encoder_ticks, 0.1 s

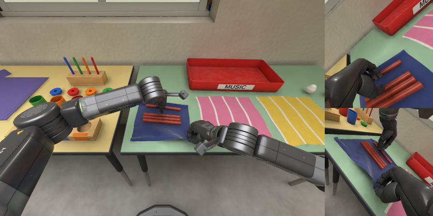R joints 50 53 -58 134 37 -70 52, 411 -125 21, 3 12 -99, 93 37 8, 0, tips 15 45 122, 21 56 125, 4 55 124, -13 52 122, -27 54 109. L joints 81 20 -79 94 42 -79 67, 563 -1 50, 0 -3 -100, -99 13 0, 18, tips 15 -30 124, 21 -64 125, 4 -64 125, -13 -64 122, -28 -66 109. Torso joints 207. Base. Head 0 40. Camera 141 -1 512, 68 0 -74, 0 -100 0
2614,2654,1385,3574,2463,1250,2644,0,15,45,122,21,56,125,4,55,124,-13,52,122,-27,54,109,2975,2271,1145,3120,2528,1148,2810,18,15,-30,124,21,-64,125,4,-64,125,-13,-64,122,-28,-66,109,207,0,0,2048,2049,2503

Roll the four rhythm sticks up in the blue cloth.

2614,2654,1385,3574,2464,1250,2644,0,16,50,120,20,51,123,4,54,124,-13,53,122,-27,54,109,2986,2255,1138,3060,2543,1186,2778,28,15,-25,124,21,-68,125,4,-68,125,-13,-69,122,-27,-71,109,207,0,0,2048,2049,2503
